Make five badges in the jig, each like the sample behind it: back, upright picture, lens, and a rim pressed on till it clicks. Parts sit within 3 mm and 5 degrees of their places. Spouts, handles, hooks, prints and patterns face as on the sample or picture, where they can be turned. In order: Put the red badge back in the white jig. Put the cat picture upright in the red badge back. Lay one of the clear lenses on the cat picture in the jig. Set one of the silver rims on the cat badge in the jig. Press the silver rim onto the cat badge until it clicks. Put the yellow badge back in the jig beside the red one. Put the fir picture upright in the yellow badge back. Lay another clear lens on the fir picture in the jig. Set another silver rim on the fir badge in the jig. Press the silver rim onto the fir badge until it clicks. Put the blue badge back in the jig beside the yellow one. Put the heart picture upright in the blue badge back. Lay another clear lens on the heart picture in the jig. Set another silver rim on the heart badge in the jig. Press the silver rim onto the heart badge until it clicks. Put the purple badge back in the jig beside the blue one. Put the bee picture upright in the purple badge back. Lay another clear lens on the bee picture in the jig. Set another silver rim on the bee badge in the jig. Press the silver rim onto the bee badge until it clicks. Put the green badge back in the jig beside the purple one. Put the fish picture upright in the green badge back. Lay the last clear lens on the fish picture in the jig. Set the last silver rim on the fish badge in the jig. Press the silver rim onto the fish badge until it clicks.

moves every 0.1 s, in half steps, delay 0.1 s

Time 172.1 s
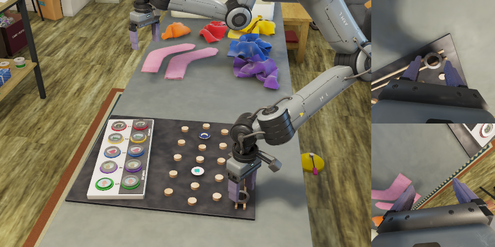C533 R460655621500600500431500428094e545627627 L536702468500600500428500430058e608613495

L500520500
L500518500
L499510498
L500504500
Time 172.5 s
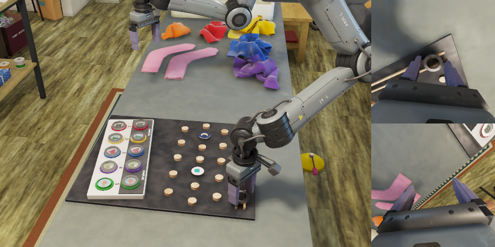C533 R460655621500600500431500428094e545627627 L536705468500600500428500430058e609613493

hold
hold
L500500500500500500479
hold
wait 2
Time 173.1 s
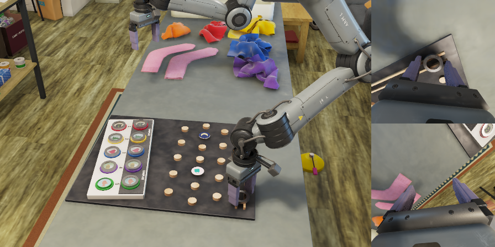C533 R460655621500600500431500428094e545627627 L536706468500600500428500430051e609613493

hold
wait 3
L498488501
L494476502
L476466504
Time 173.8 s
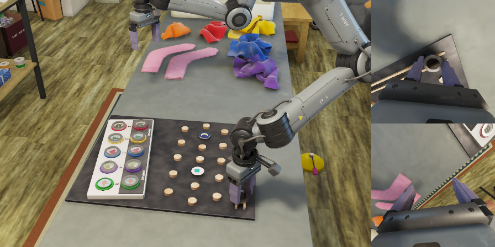C533 R460655621500600500431500428094e545627627 L536705468500600500428500430047e609613493

L453460506
L425468509
L405480512e387562548
L395490515e386552550
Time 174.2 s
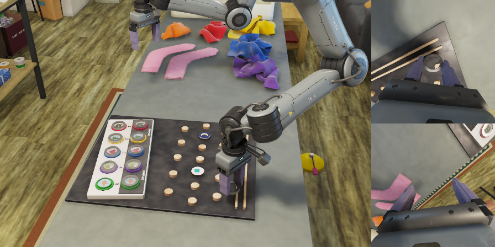C533 R460655621500600500431500428094e545627627 L526697469500600500428500430047e598621499

L394498518e403536525
L397500515e420526494
L396498513e426522477
L396498513e426518469
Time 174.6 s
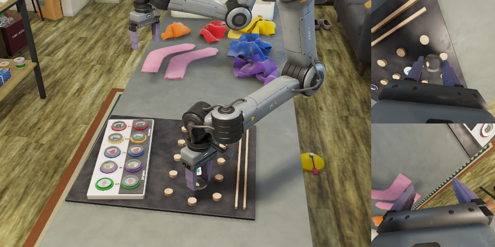C533 R460655621500600500431500428094e545627627 L503696473500600500428501430047e575629505

L395500515
L397500515
L397498515
L397498515
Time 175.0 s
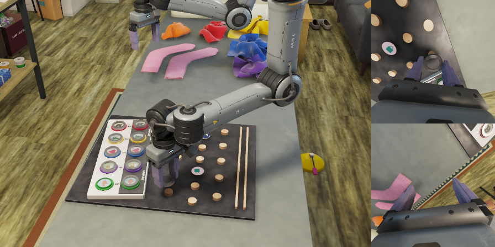C533 R460655621500600500431500428094e545627627 L480696476501600500428501430047e558632498

L397500515
L397500515
L397502515
L403506515
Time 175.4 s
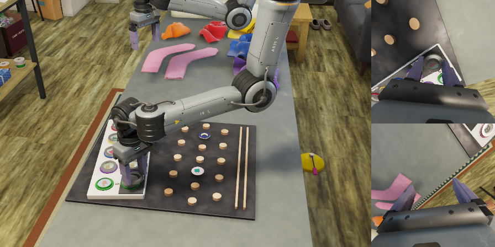C533 R460655621500600500431500428094e545627627 L457696479501600500428501430047e539631490

L414512513
L437518509
L463522504
L486520503
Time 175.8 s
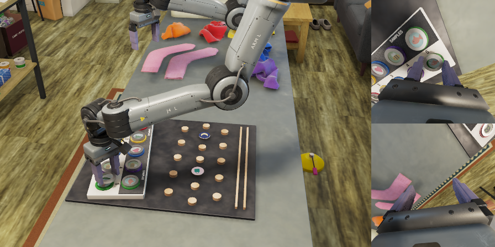C533 R459654621500600500431500428094e545627627 L439699482501600500428500430047e522625483

L496512501
L501506502
hold
hold
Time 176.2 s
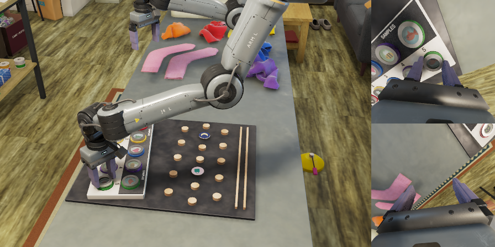C533 R460655621500600500431500428094e545627627 L437702482500600500428500430047e520623482

hold
L498504501
L500508500
L500508500
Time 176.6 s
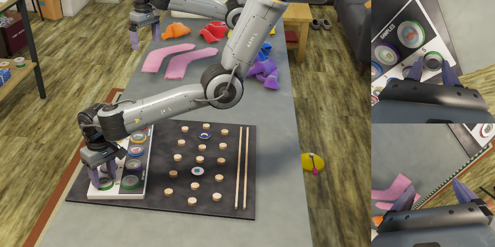C533 R460655621500600500431500428094e545627627 L437702482500600500428500430047e520623482

L502508499
hold
L503506501
hold
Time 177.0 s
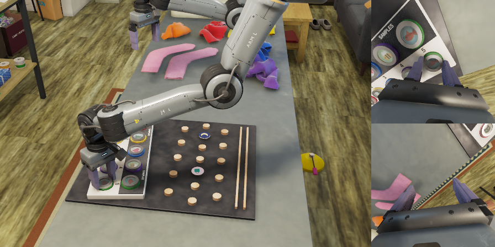C533 R460655621500600500431500428094e545627627 L437703482500600501428500430047e520623481

hold
L503506501
hold
hold
hold
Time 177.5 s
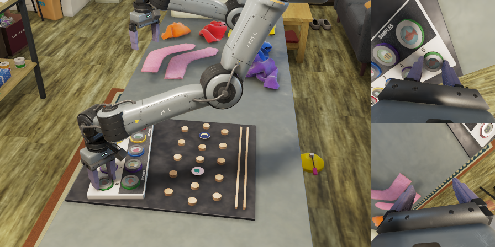C533 R460655621500600500431500428094e545627627 L437703482500600500428500430047e520623481

L500500500
hold
hold
hold
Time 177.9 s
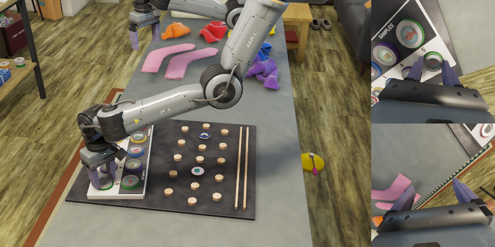C533 R460655621500600500431500428094e545627627 L436703482500600500428500430047e519623481

hold
L500502500500500500510
L500502500500500500507
hold
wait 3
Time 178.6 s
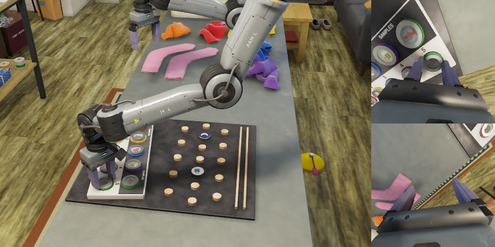C533 R460655621500600500431500428094e545627627 L436703482500600500428500430047e519623481

L500500500
hold
L500496500
L503490501
L503488501
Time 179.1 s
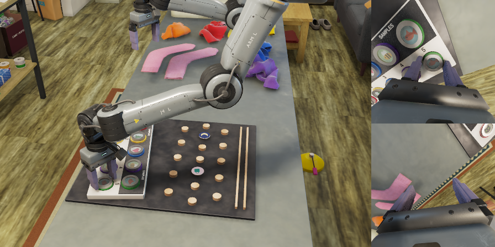C533 R460655621500600500431500428094e545627627 L437702482500600500428500430054e519623481

hold
L498500501
hold
hold
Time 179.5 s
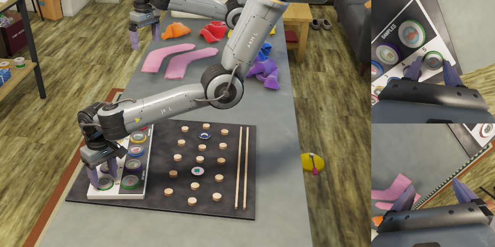C533 R460655621500600500431500428094e545627627 L437702482500600500428500430054e520623482

hold
L500500500500500500481
hold
hold
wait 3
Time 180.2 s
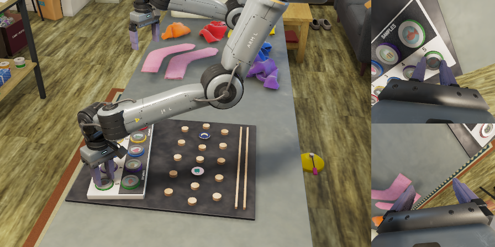C533 R460655621500600500431500428094e545627627 L437702482500600500428500430035e520623482

hold
L499504498
L502512499
L506518500
L511524502
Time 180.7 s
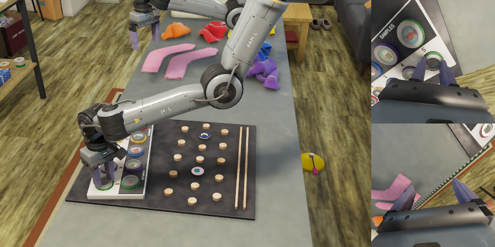C533 R459655621500600500431500428094e545627627 L437702482500600500428500430035e520623481

L518532502
L520538504
hold
L520536504
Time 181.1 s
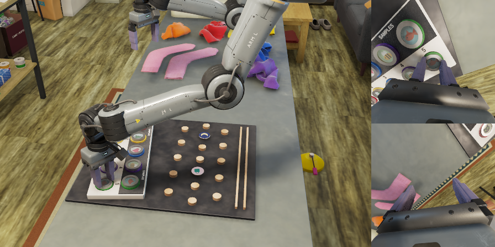C533 R459655621500600500431500428094e545627627 L437703482499600500428499430035e521623481

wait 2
L511516502
L503498501
L500486500
L498476501
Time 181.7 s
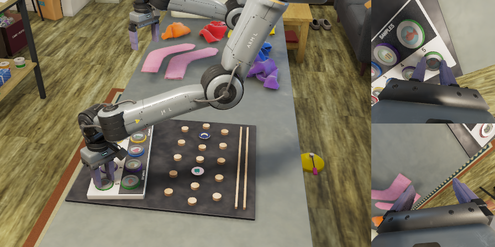C533 R459655621500600500431500428094e545627627 L437703482500600500428500430035e520623482

L496482499e510506516
L500494500e514508523
Le516508522
Le514508521
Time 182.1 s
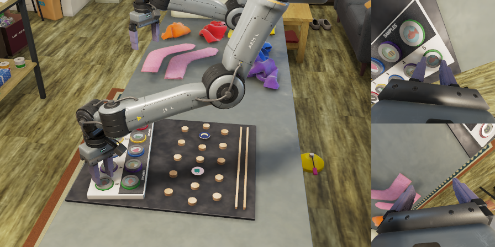C533 R460654621500600500431500428094e545627627 L437699482500600500428501430035e522625485

Le513508519
Le510506518
L501490502498500501540
L503460503498500501540
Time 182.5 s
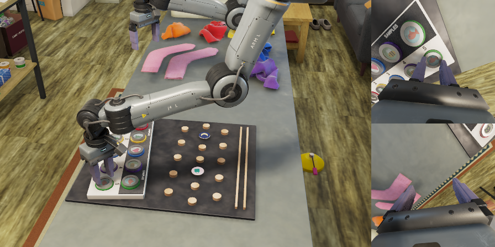C533 R460655621500600500431500428094e545627627 L437699482500600501428501430035e524626489

L508432504500500500540
L515412507500500500540
L521408512500500500540
L529418515499500498533
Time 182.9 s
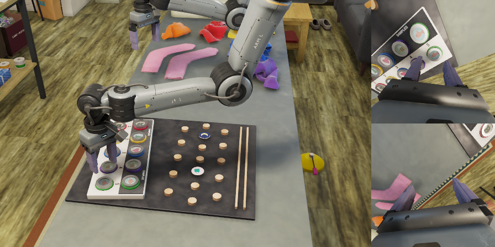C533 R460655621500600500431500428094e545627627 L438686483500600500428500430060e528628494

L531436515
L524458513e520506514
L516478509
L510492505
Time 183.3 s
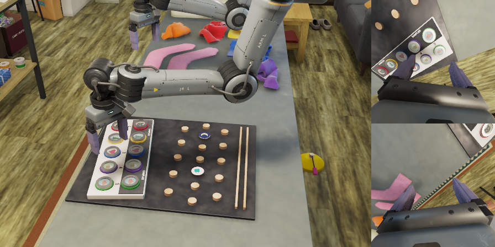C533 R460655621500600500431500428094e545627627 L444671486500600500428500430092e532629499

hold
L500500500
hold
hold
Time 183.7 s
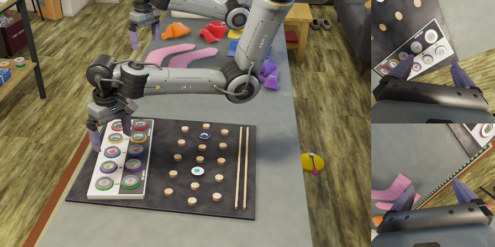C533 R460655621500600500431500428094e545627627 L446670487500600500428500430093e533630500

hold
hold
hold
hold
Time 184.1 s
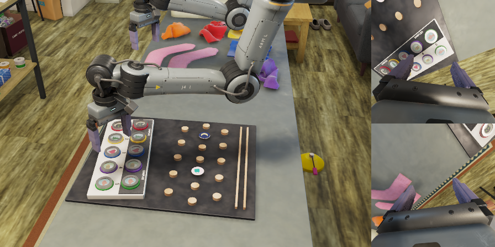C533 R460655621500600500431500428094e545627627 L445670487500600500428500430093e533630500

hold
hold
hold
hold
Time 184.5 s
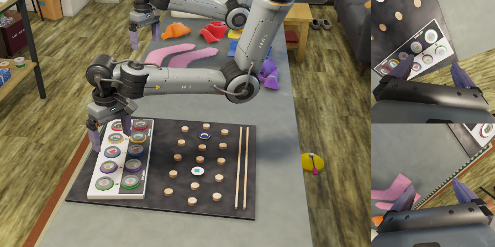C533 R460655621500600500431500428094e545627627 L445670487500600500428500430093e533630500

done
